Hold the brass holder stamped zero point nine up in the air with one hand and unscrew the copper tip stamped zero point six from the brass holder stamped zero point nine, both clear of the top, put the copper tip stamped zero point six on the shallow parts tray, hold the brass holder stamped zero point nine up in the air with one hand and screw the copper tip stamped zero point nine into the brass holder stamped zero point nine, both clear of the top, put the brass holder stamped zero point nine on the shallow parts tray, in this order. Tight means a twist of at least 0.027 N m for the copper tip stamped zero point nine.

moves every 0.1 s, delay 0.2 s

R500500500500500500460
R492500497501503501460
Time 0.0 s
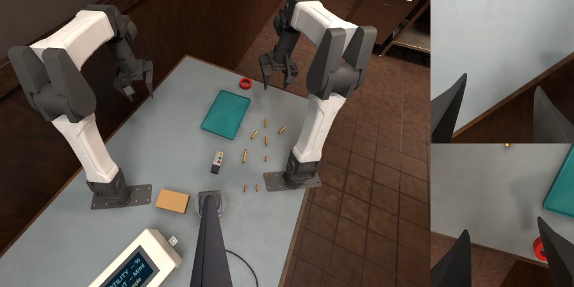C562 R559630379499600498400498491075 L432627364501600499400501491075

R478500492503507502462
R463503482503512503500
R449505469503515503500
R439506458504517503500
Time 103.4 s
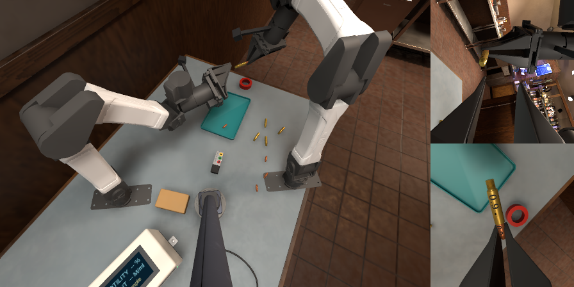C562 R529611387480597514455478587006 L508596371584496553521410461035

R471597488489498492500 L451511470495502501500
R481588491493499494500 L457512476495501501500
R493573494497501496500 L467512481
R500556495498501497500 L477511486496501501500
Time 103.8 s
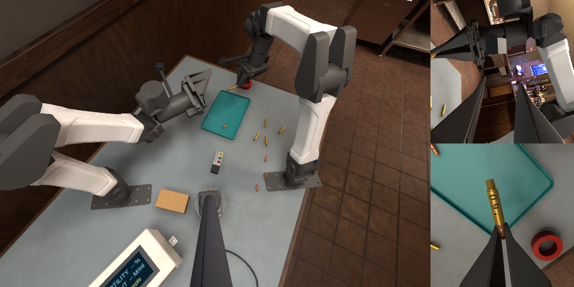C562 R521636380489599496449498586006 L493596362584496554520410462035

R502539497499501497500 L486510491496501501500
R501526500
L495508497
hold
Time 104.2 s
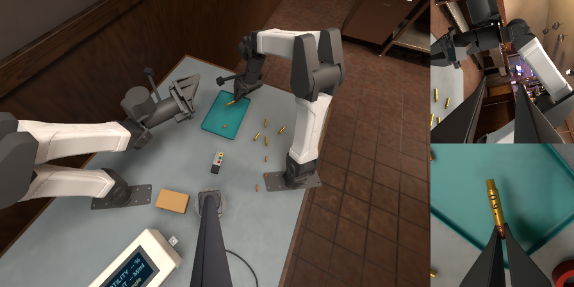C562 R522648378491599493449502586006 L488596359584496554520409463035

hold
hold
hold
R502515501499501500500
R503520503499500502500
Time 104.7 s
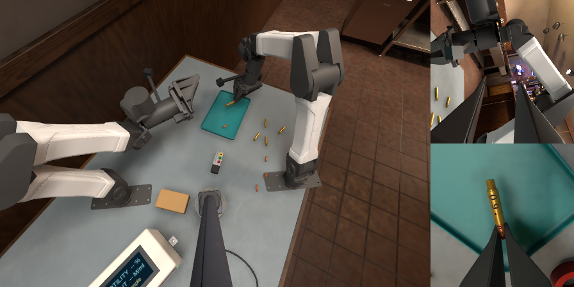C562 R521649379491599495449500586006 L488597359584496554520409463035

R504525503
R503527501
R503527500
R502524498498499501500
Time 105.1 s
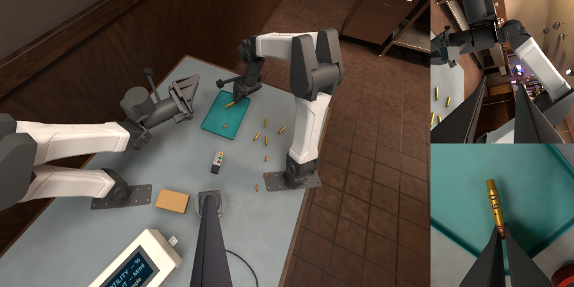C562 R522652379490599495450500586006 L488597359584496554520409463035

R501519498
R501514499498499501500
hold
hold
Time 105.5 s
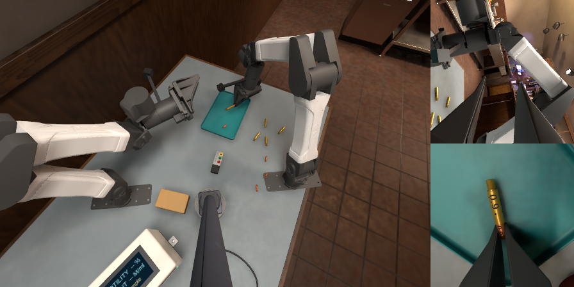C562 R523655379490599494450500586006 L488597359584496554520409463035

R499500501500500501500
R497489503502500502511
R497486503503500502500
R497486503
hold
R498486503
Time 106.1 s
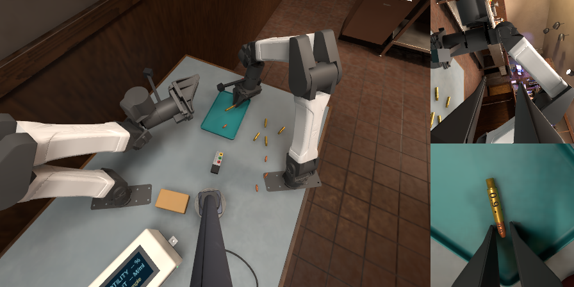C562 R522655379490599494450500586017 L488597359584496554520409463035

R499481500501500501500
R500473496499500500507
R501459493498500500500
R501445492498500500531
R501431493
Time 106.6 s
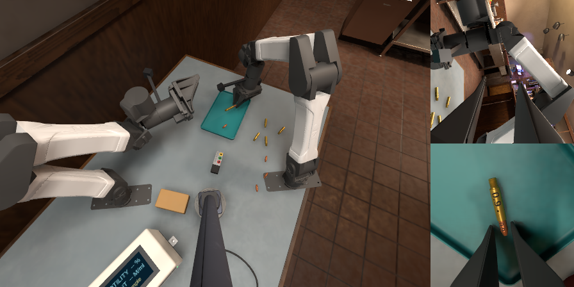C562 R523653378491599492450502586024 L488597359584497554520409463035

R501425494
R500435499
R499453502
R500472500498500500500
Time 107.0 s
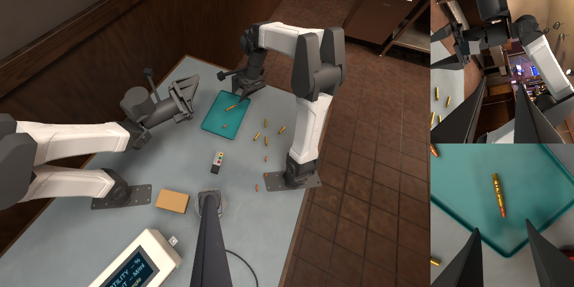C562 R522637379490599494450500586050 L488597359584497554520409463035

hold
hold
hold
hold
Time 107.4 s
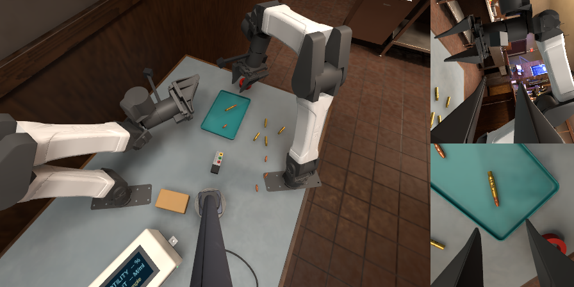C562 R522630380490599495450500586050 L488597359584497554520409463035

hold
hold
hold
hold
